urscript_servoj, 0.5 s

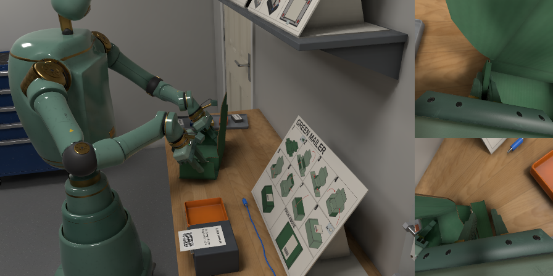R joints 53 50 -63 111 71 -75 -90, 509 -190 82, 45 26 -85, -12 -93 -35, 33. L joints 46 25 -61 96 44 -88 -100, 551 106 30, 59 -6 -81, -10 -99 0, 9. Torso joints 372. Base. Camera 641 -1318 735, -8 89 -44, 100 7 -5
servoj([0.9208, 0.8690, -1.0950, 1.9379, 1.2337, -1.3137, -1.5669]) # right
rq_move(178) # right
servoj([0.8015, 0.4355, -1.0683, 1.6817, 0.7641, -1.5330, -1.7472]) # left
rq_move(234) # left
set_torso([0.372])
set_base([0.000, 0.000, 0.0000])

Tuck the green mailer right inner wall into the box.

servoj([0.7573, 0.8235, -1.0299, 1.8696, 1.0698, -0.9160, -1.6554]) # right
rq_move(102) # right
servoj([0.8009, 0.4420, -1.0712, 1.6870, 0.7661, -1.5169, -1.7627]) # left
rq_move(255) # left
